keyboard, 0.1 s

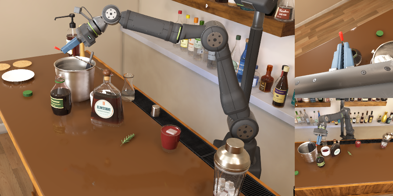R -297 464 1333, -78 58 -23, -28 0 96, 4. Camera 747, 2 44 90, 100 -4 0

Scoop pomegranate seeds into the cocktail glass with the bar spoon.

> a4 f10 q2 j1 x4
